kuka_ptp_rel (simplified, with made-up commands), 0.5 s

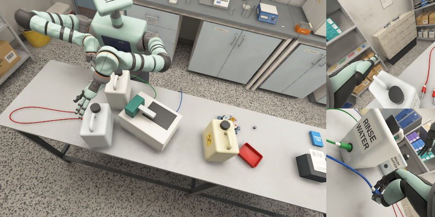R joints 127 56 -90 142 85 -86 111, 403 -29 81, 22 -9 -97, 81 57 13, 10, tips 13 26 104, 21 48 106, 5 50 104. L joints 115 52 -60 70 115 -95 72, 649 103 258, -3 -25 -97, -99 13 0, 25, tips 47 -87 62, 23 -121 81, 4 -129 86. Torso joints 164. Base. Camera 976 422 853, -53 -3 -85, -22 97 11

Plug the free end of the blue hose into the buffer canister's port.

R: PTP_REL {A1 2.09, A2 0.43, A3 1.82, A4 1.28, A5 2.50, A6 -2.10, A7 1.51}
R: GRIP(0.0)
L: PTP_REL {A1 1.29, A2 1.13, A3 2.19, A4 2.40, A5 0.13, A6 -2.91, A7 2.74}
L: GRIP(24.6)
SET_torso({t1 -13.8})
